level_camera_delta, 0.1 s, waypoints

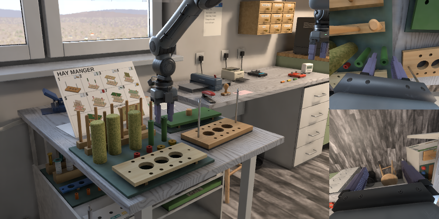R 759 210 1533, 0 100 0, -82 0 -58, 94. L -3 399 1137, 0 100 0, 91 0 41, 41. Base. Camera 1253, 0 30 95, 100 0 0

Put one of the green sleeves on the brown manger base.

R500500500 L500500500500500500471 B500500500
